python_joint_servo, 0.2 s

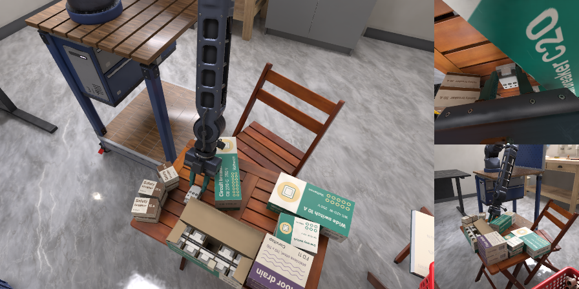R joints -86 70 -23 99 -19 8 97, 498 549 551, 42 0 -91, 0 100 0, 36. Camera 850 795 1331, -55 -27 -79, -45 89 0
arm.servo_j([-1.496, 1.221, -0.408, 1.728, -0.334, 0.136, 1.700])
arm.gripper.move(0.036)

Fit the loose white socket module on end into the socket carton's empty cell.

arm.servo_j([-1.502, 1.163, -0.406, 1.765, -0.380, 0.156, 1.710])
arm.gripper.move(0.000)
